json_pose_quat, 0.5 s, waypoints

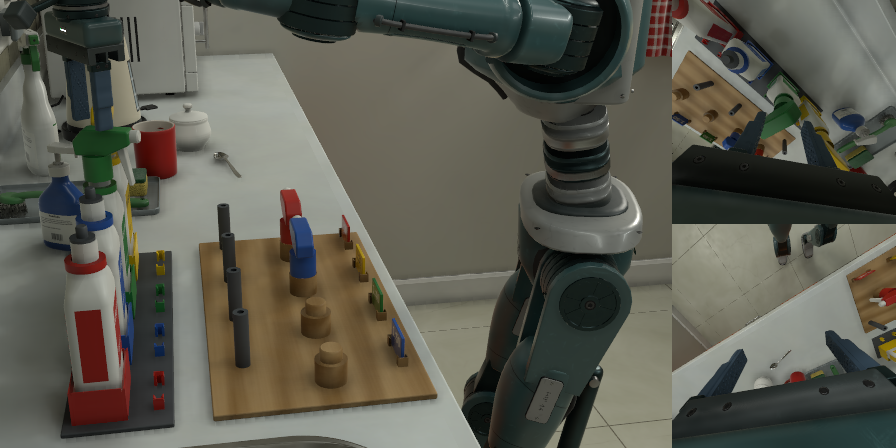R 371 -190 317, 0 0 -100, 0 100 0, 110. L 608 334 270, 1 0 -100, 75 -66 0, 50. Base. Camera 166 1354 569, 13 -91 -38, -99 -14 0
{"right": {"position": [0.371, -0.190, 0.317], "rotation": [0.000, 0.000, 1.000, 0.000], "gripper": 0.110}, "left": {"position": [0.608, 0.334, 0.270], "rotation": [0.001, 0.911, 0.412, 0.003], "gripper": 0.050}, "base": [0.000, 0.000, 0.000]}

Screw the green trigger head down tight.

{"left": {"position": [0.608, 0.335, 0.270], "rotation": [0.000, 0.543, 0.840, 0.004]}}
